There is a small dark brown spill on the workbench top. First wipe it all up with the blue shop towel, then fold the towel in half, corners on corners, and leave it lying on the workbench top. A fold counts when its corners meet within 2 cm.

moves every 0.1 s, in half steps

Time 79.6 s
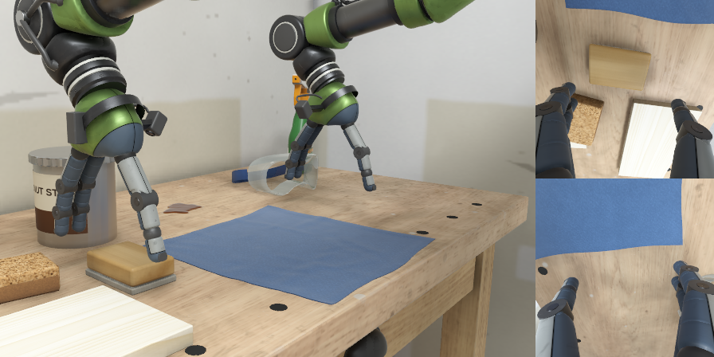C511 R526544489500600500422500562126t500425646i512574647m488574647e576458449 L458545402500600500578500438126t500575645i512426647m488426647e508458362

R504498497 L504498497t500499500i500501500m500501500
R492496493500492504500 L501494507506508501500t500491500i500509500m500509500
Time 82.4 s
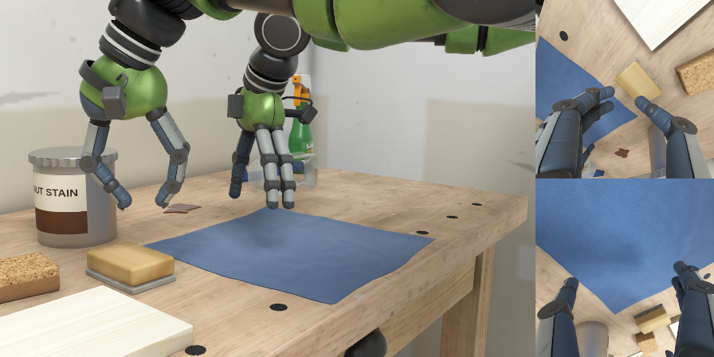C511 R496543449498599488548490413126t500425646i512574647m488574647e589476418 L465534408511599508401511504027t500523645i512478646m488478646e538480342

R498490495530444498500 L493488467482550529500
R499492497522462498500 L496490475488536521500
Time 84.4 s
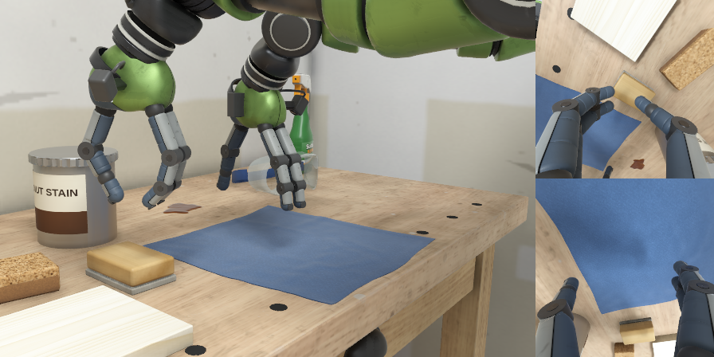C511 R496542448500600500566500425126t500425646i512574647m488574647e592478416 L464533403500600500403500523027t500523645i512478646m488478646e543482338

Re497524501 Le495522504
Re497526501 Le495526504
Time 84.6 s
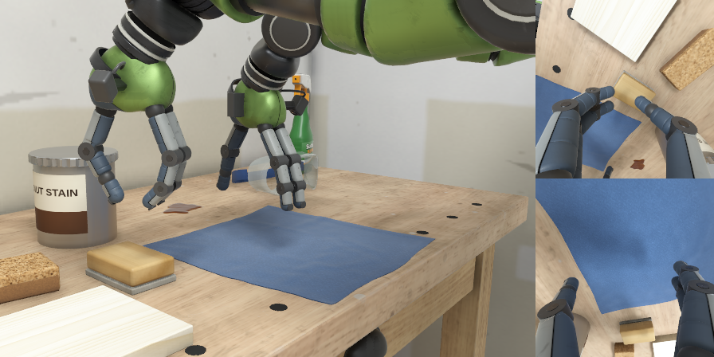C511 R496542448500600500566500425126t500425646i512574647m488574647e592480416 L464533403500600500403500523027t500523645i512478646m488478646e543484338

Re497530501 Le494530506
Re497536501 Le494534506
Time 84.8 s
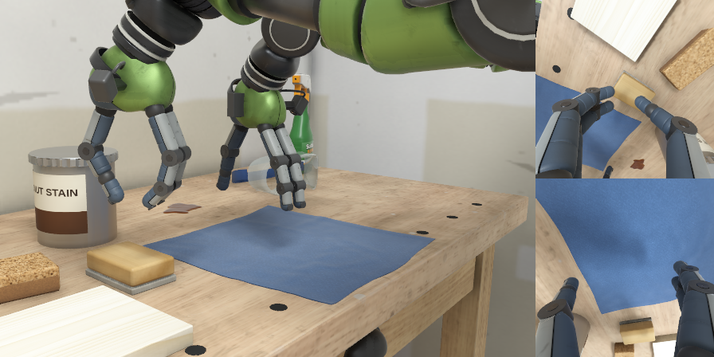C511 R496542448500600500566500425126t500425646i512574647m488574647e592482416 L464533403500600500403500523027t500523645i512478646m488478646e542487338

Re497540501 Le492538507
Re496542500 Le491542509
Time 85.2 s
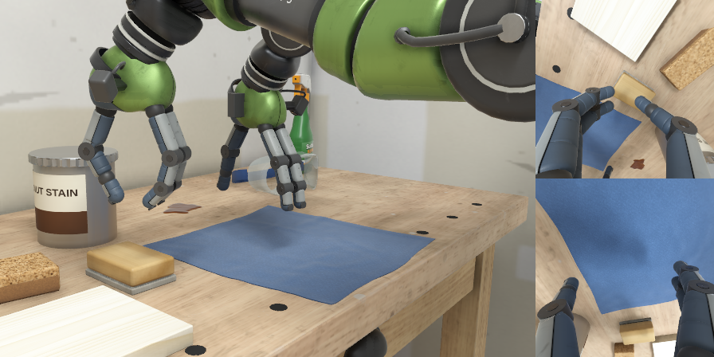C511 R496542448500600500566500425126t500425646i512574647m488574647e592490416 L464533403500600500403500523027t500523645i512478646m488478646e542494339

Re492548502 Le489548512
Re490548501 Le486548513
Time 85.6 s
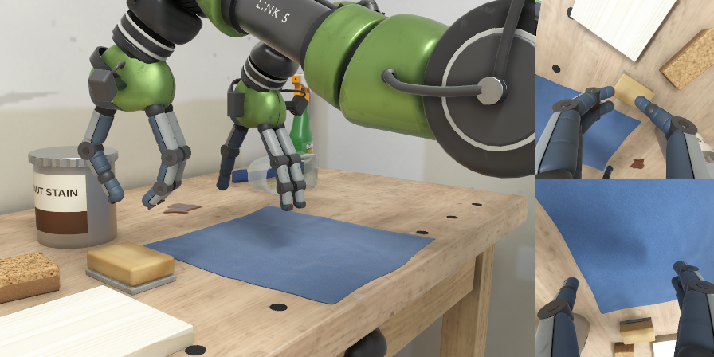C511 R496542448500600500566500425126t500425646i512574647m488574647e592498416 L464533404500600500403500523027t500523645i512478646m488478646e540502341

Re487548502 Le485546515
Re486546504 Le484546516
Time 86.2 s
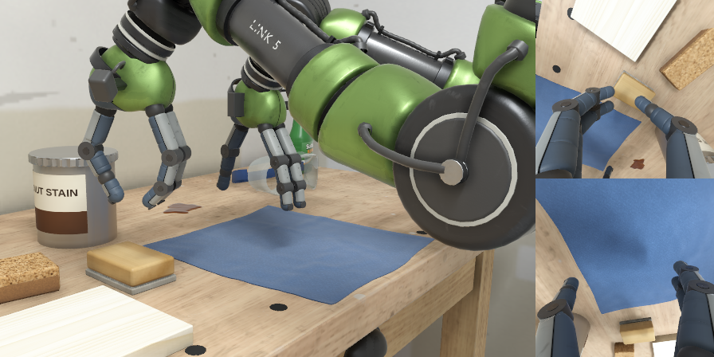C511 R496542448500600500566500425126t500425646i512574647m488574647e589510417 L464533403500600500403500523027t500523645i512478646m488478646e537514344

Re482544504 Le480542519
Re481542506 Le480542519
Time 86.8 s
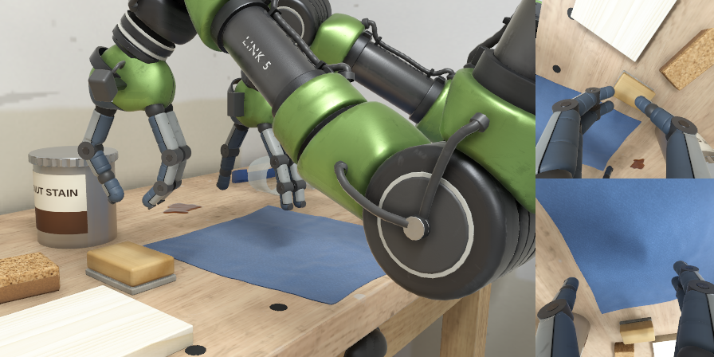C511 R496541448500600500566500425126t500425646i512574647m488574647e585520417 L464533403500600500403500523027t500523645i512478646m488478646e533524348

Re492514502 Le491514509
hold
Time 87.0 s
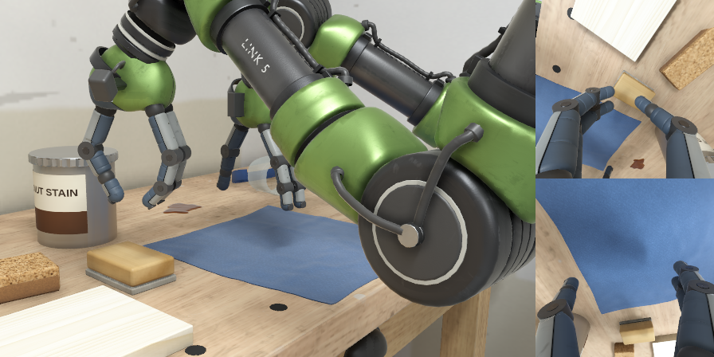C511 R496542448500600500566500425126t500425646i512574647m488574647e585522418 L464533403500600500403500523027t500523645i512478646m488478646e532525348

hold
hold
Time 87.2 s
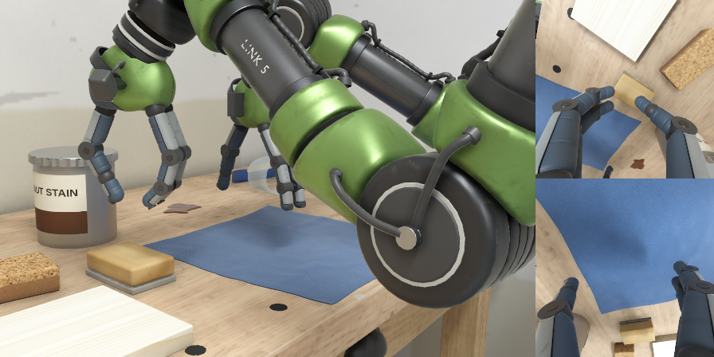C511 R496542448500600500566500425126t500425646i512574647m488574647e584522418 L464533403500600500403500523027t500523645i512478646m488478646e532525349

R500518496
R498538492
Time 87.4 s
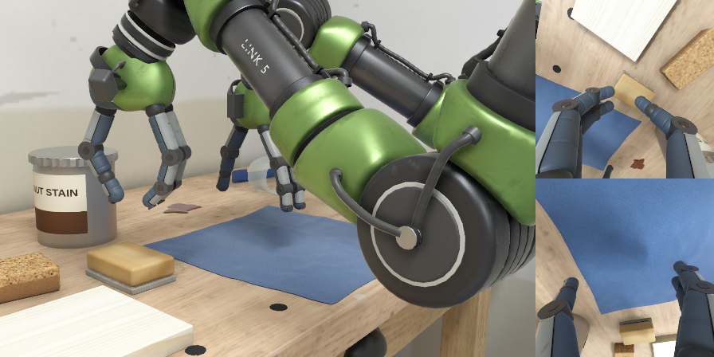C511 R496543448500600500566500425126t500425646i512574647m488574647e585522418 L464533403500600500403500523027t500523645i512478646m488478646e532525349

R496562491499500497500
R496572491
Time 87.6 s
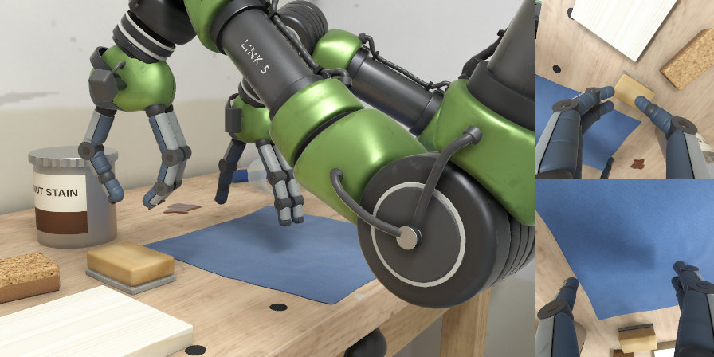C511 R496548447501600499566499425126t500425646i512574647m488574647e586523417 L465533403500600500403500523027t500523645i512478646m488478646e532525349

R498568495
R500554496
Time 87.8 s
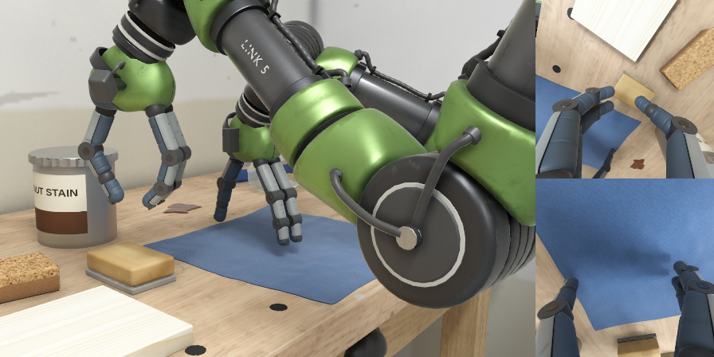C511 R495554447502600499566498425126t500425646i512574647m488574647e587524417 L464533403500600500403500523027t500523645i512478646m488478646e532525349

R501532498
hold
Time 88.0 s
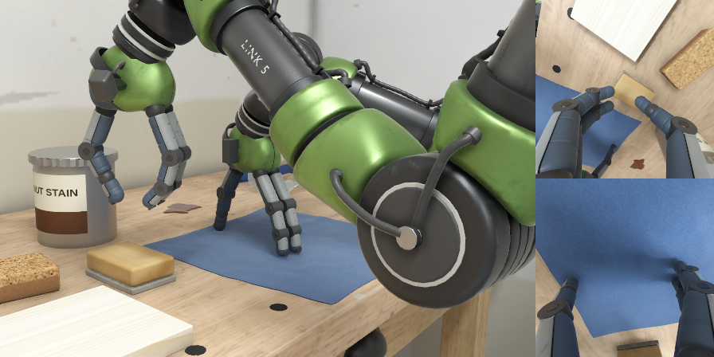C511 R495557447501600499566499425126t500425645i512574647m488574647e588524416 L465533403500600500403500523027t500523645i512478646m488478646e532525349

hold
hold
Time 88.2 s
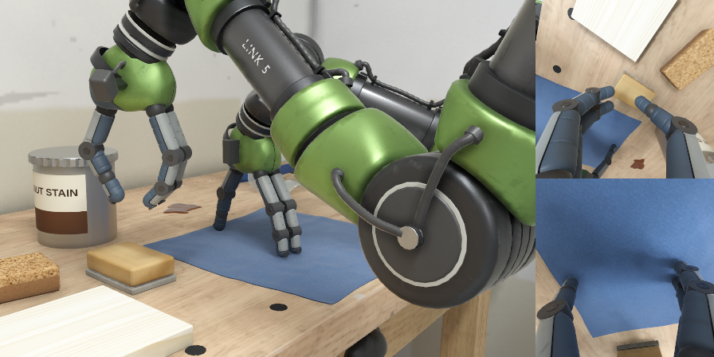C511 R495557447501600500566499425126t500425645i512574647m488574647e588524416 L465533403500600500403500523027t500523645i512478646m488478646e532525349

L500500500
R503502499
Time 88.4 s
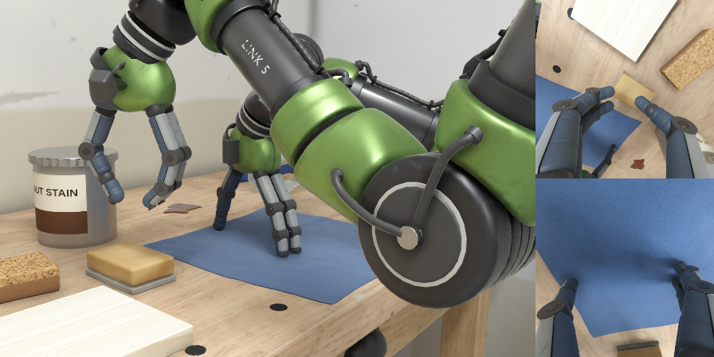C511 R495557447501600500566499425126t500425645i512574647m488574647e588524416 L464533403500600500403500523027t500523645i512478646m488478646e532525349

R503502506 L502500501
R505504523 L505500503
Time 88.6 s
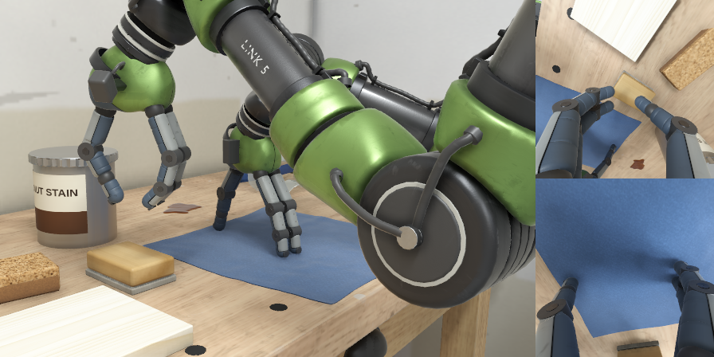C511 R495557447501600500566499425126t500425645i512574647m488574647e588524416 L464533403500600500403500523027t500523645i512478646m488478646e532525349

R505504546 L506502506500502500500
R504506568 L506502506
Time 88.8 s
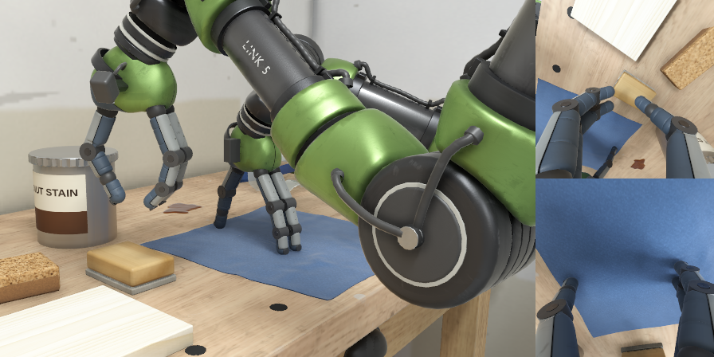C511 R495557450501600500566499425126t500424645i512574646m488574647e588524417 L465533404500600500403500524027t500523645i512478646m488478646e532525349

R494506581 L505502507
R481506585 L507502508500502500500
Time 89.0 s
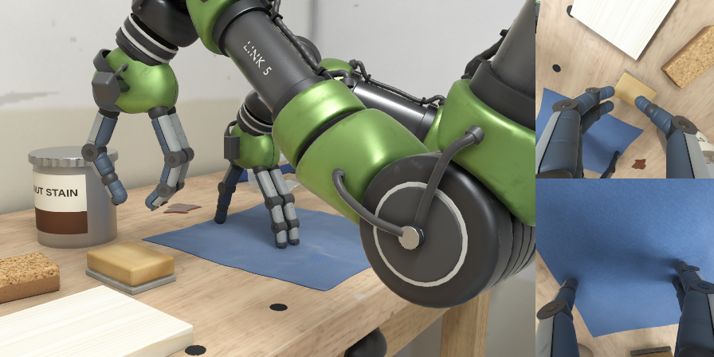C511 R494557458500600500566500425126t500424645i512575646m488574646e587523420 L465533404500600500403500524027t500523645i512478646m488478646e533525349

R462506582 L507502508
R446506573t500501500 L505502507500502500500
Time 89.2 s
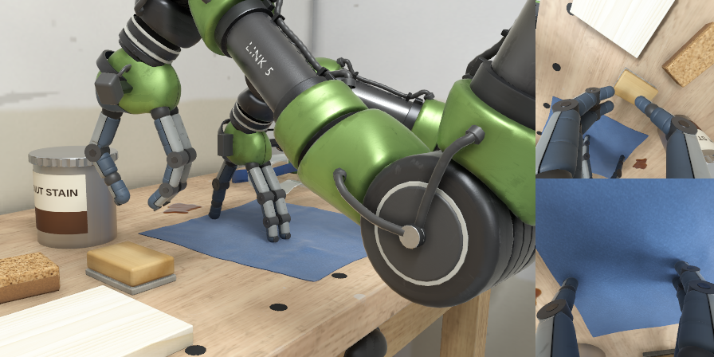C511 R492557463500600500566500425126t500424645i512575646m488574646e583521423 L466534405500600500403500525027t500523645i512478646m488478646e533525349

R436506567t500501501 L505502507500502500500
R430506562i500498501 L505504507500504500500
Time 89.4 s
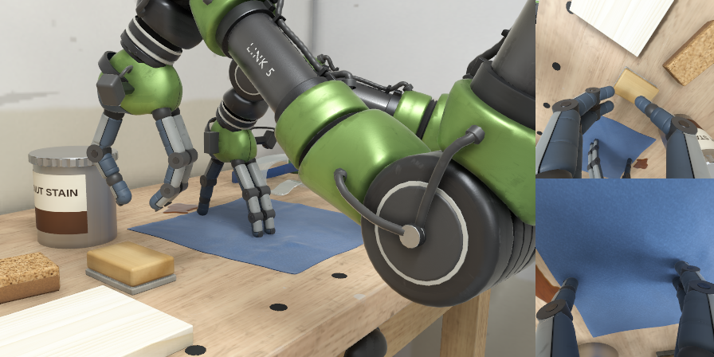C511 R485557470501600500566500425126t500424645i512575646m488575646e578517426 L466534406500600500403500525027t500523645i512478646m488478646e533525349

R428506561t500501501 L507504508
R429506559 L510506510500504500500
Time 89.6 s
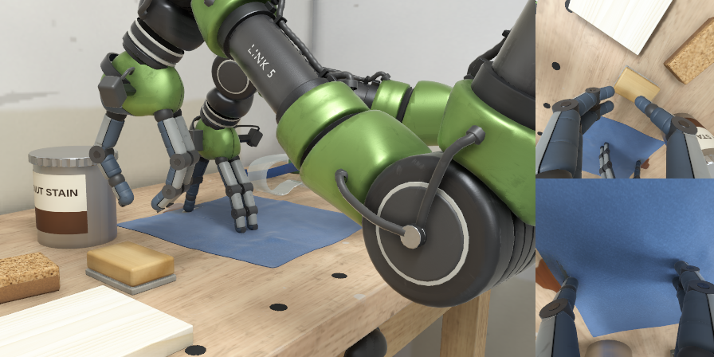C511 R480557474501600500566500425126t500424646i512575646m488575646e572512430 L466534406500600500404500526027t500523645i512478646m488478646e533525349

R429506559 L511506513500504500500
R431508560t500502500 L512506516500504500500
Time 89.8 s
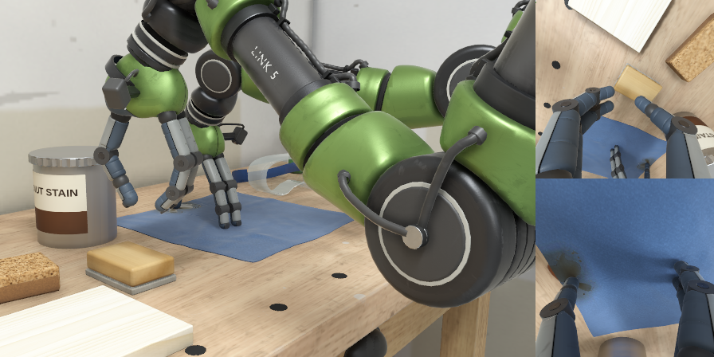C511 R474557479501600500566500425126t500425646i512574647m488575646e566505433 L467535407500600500404500527027t500523645i512478646m488478646e534526349

R438508555t500501500 L512506516500504500500
R451508544 L511506517500504500500
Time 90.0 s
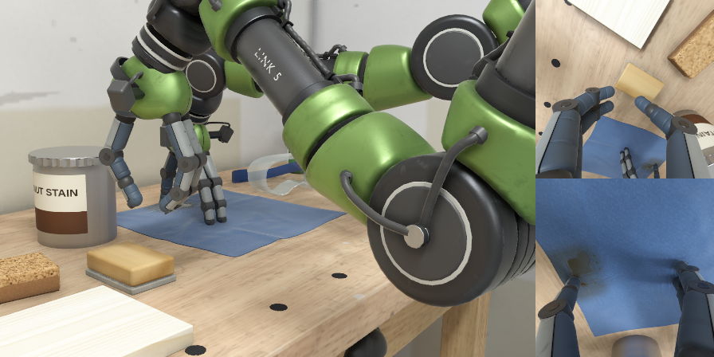C511 R467557485500600500566500425126t500428646i512575647m488575646e559496437 L468535409500600500404500529027t500523645i512478646m488478646e534526350

R473508520t500498499 L512508516500506500500
R502508488t500497499i500498501 L512508516
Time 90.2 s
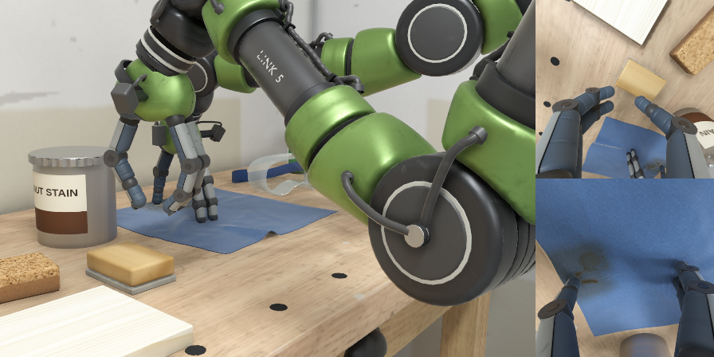C511 R464557486500600500566500425126t500428646i512575647m488575646e555489439 L469536410500600500405500530027t500523645i512478646m488478646e534526350

R530508466 L512506516500506500500
R552508460t500498499 L512506516
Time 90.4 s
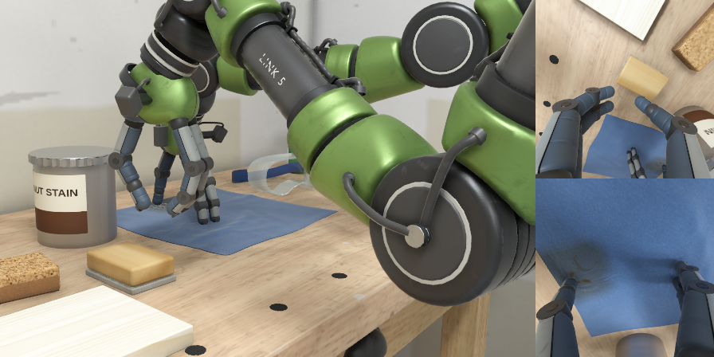C511 R466557484501600500566499425126t500423645i512574647m488574646e556493438 L470537412500600500405500532027t500523645i512478646m488478646e535526350

R548506479 L512506516500506500500
R522506510i500498500 L515506515
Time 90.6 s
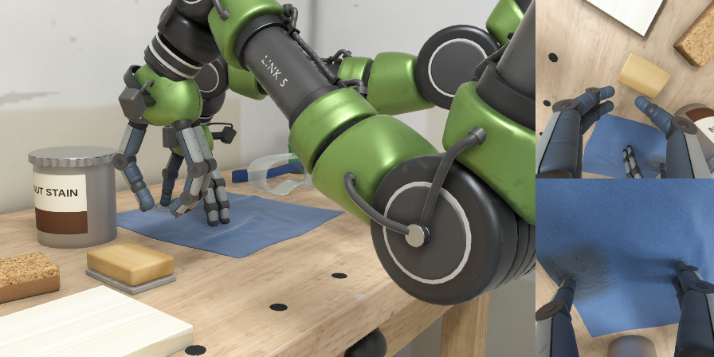C511 R470557482501600499566499425126t500423644i512574647m488574647e561499436 L471538413500600500406500533027t500523645i512478646m488478646e535526350

R489506533t500502501 L515506518500506500500
R461506538t500502501 L514508519500506500500
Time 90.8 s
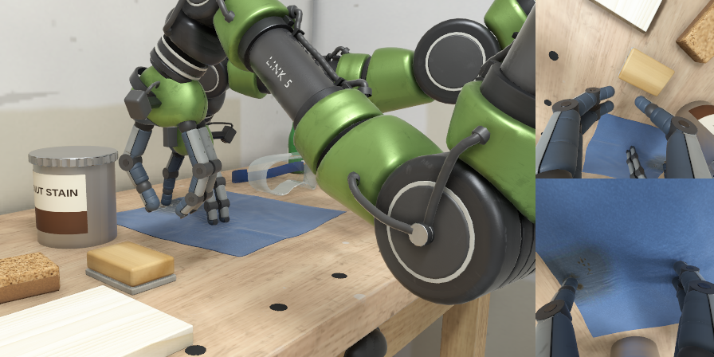C511 R469557484501600499566499425126t500424645i512574646m488574647e560498437 L472538414500600500406500534027t500523645i512478646m488478646e536526351

R464506516t500501501 L512510520500506500500
R490506485 L512510520500506500500
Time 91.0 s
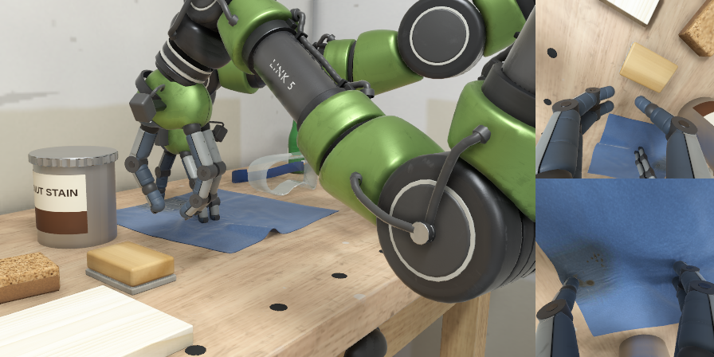C511 R465557487501600500566499425126t500426646i512573646m488574646e555490439 L473539416500600499407500536027t500523645i512478646m488478646e536526351

R522506464 L513508518
R550506459i500500501 L515506518502506501500
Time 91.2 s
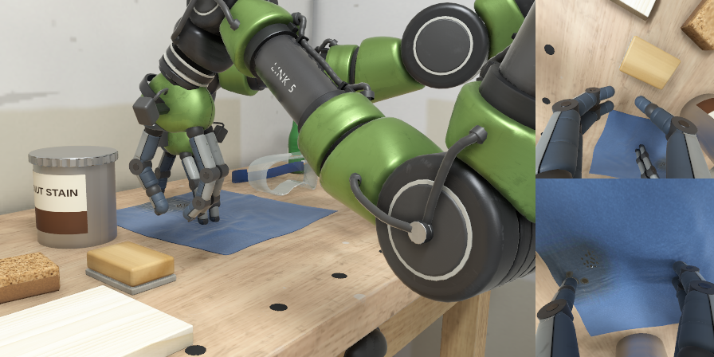C511 R466557485501600500566499425126t500423645i512573646m488574647e557493438 L474540418500600499407500537027t500523645i512478646m488478646e536526351

R548506479 L515506515
R522506510t500503501 L515506515500506500500
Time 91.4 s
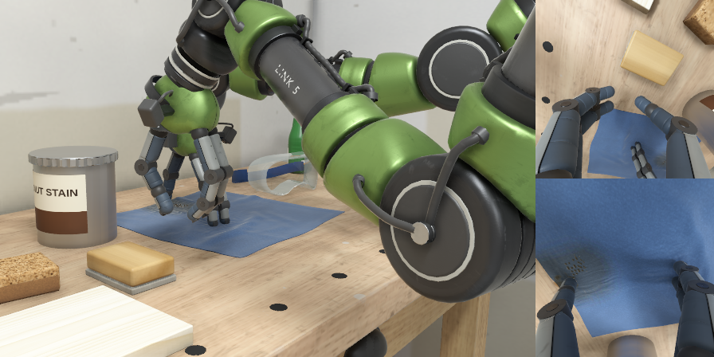C511 R470557482501600500566499425126t500423645i512574647m488574647e561500435 L475540419500600500408500539027t500523645i512478646m488478646e537526351

R487506532t500504501 L512506516
R459508537t500503501 L511508517500504500500
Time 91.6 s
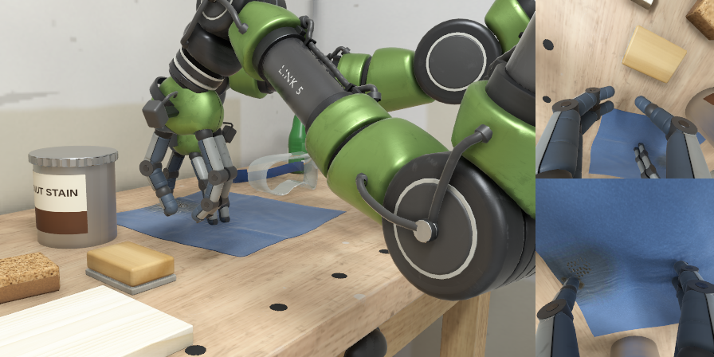C511 R469557484501600500567499425126t500426646i512574647m488574647e560498437 L476541420500600500408500540027t500523645i512478646m488478646e537526352

R464508516i500499500 L509508516500504500500
R490508485t500499500 L510508515500506500500
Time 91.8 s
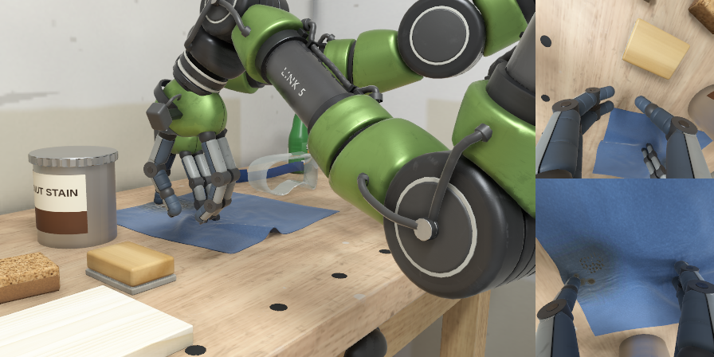C511 R465557487501600500566500425126t500427646i512575647m488574647e555490439 L477542422500600500409500541027t500523645i512478646m488478646e537526352

R525508463t500498500i500498500 L510506515
R550508459 L511506513500504500500
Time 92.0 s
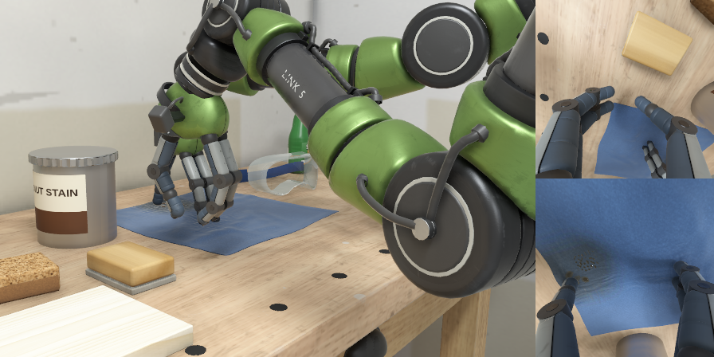C511 R465557485501600500566500425126t500424645i512574646m488574647e557493438 L478542423500600499410500543027t500523645i512478646m488478646e538526353

R548506479 L513504514500504500500
R522506510 L514504512500504500500
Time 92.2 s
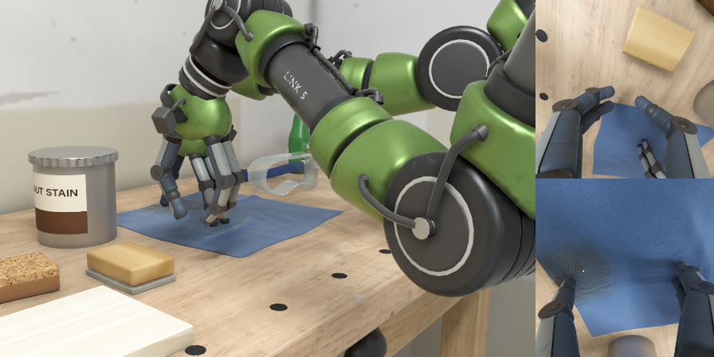C511 R470557482501600500566499425126t500423645i512573646m488574647e561500435 L479543424500600499410500544027t500523645i512478646m488478646e538526353

R489506533t500504502 L511504513500504500500
R461506538 L508506511500504500500
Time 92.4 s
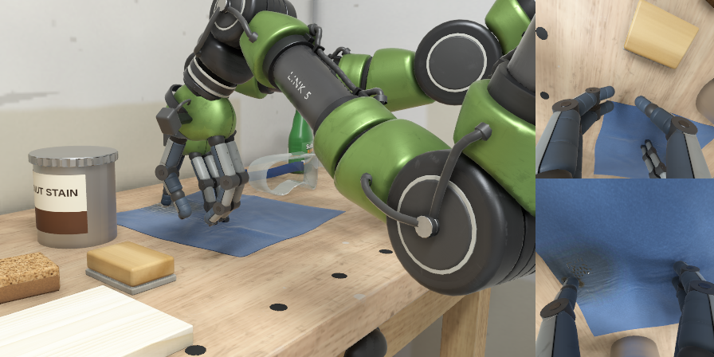C511 R469557484500600500567500425126t500425646i512573646m488574647e560498437 L480543425500600499411500545027t500523645i512478646m488478646e538525353

R464508516t500502500i500500501 L506506510
R490508485t500500499i500501500 L504504509
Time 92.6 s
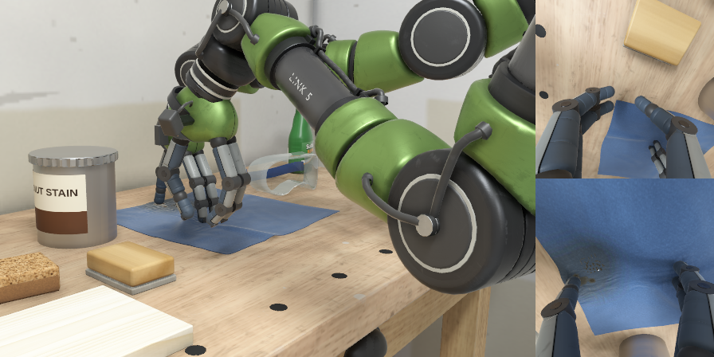C511 R465557487500600500566500425126t500428647i512573647m488574647e556490439 L480544426500600499411500546027t500523645i512478646m488478646e538525353

R523508462t500499499 L503502506501502498500
R550508459t500499500 L504502505
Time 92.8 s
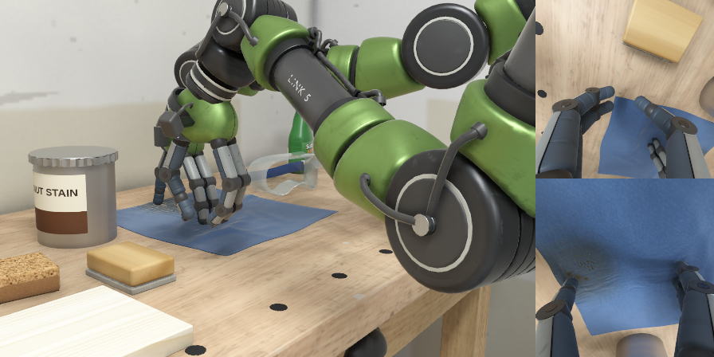C511 R466557484501600500566500425126t500424645i512574647m488574646e557493438 L480544427501600499411501546027t500523645i512478646m488478646e538525354

R548506479 L507500504502502501500
R522506510 L507500504502502501500
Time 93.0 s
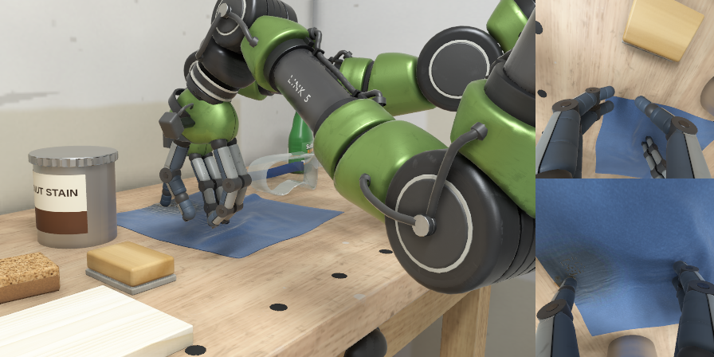C511 R470557482500600500566499425126t500423645i512573647m488574646e561500435 L481544427500600500412500547027t500523645i512478646m488478646e538525354

R489506533t500503501 L506502506
R461506538t500503501 L503504506500502500500
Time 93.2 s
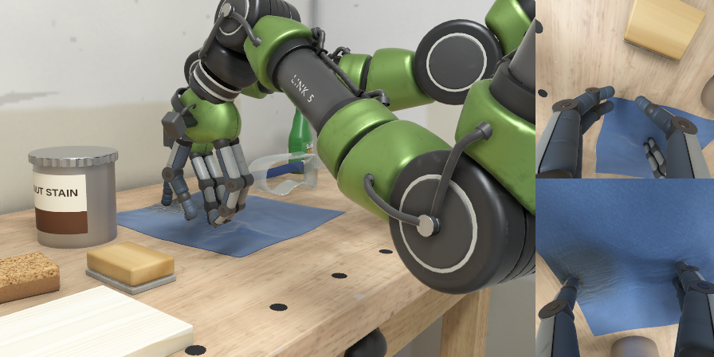C511 R469557484500600500567500425126t500426646i512574647m488574646e560498437 L481544428500600500412500547027t500523645i512478646m488478646e539525354

R458508527 L503504506
hold
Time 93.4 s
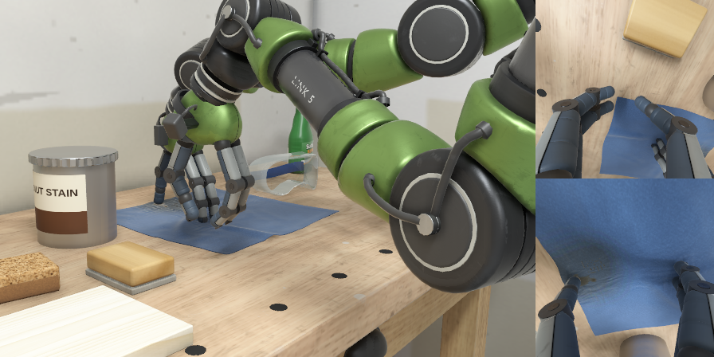C511 R464557487500600500566500425126t500428646i512574646m488574646e555490439 L481545428500600500412500548027t500523645i512478646m488478646e539525354

Rt500498499
R503508499t500497499
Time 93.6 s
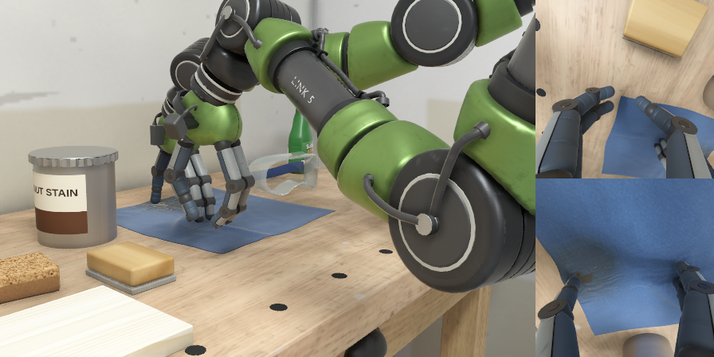C511 R463557488500600500566500425126t500427646i512575646m488575646e553486440 L481545428500600500412500548027t500523645i512478646m488478646e539525354

hold
Rt500497499
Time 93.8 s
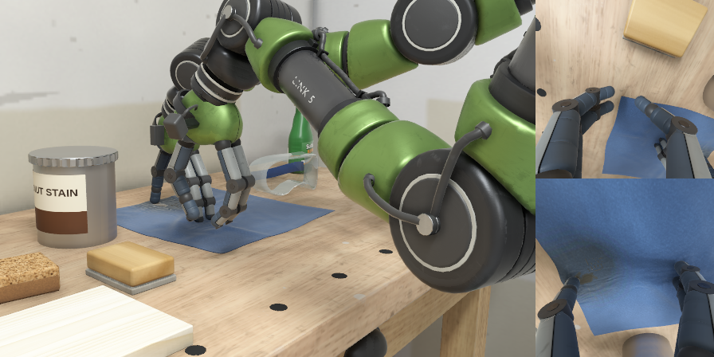C511 R463557488500600500566500425126t500426646i512575646m488575646e553486440 L481545428500600500412500547027t500523645i512478646m488478646e539525354

Rt500497499i500499501m500499501 L500500500
hold
